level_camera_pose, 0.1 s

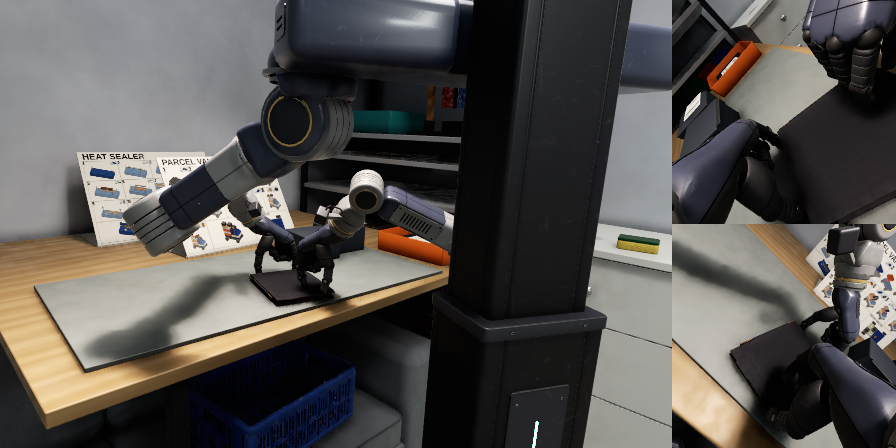R -33 322 934, 1 100 -1, -79 2 61, 23, tips 15 21 124, 15 73 126, 6 43 74, -10 41 65, -21 39 59. L -129 339 1065, -1 100 0, -89 -1 -46, 50, tips 15 -3 124, 15 -92 126, 6 -43 74, -10 -40 66, -21 -39 59. Base. Camera 363, 1 20 98, 100 -4 0
R492581483501600499421502561023t500500500i500500500m500500500r500500500l500500500 L468585516499600500411499454050t500500500i500500500m500500500r500500500l500500500 B500500500

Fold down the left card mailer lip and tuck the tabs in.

R492582483494600504421492561026t500499500i499505500r500499501l500499501 Li501500500
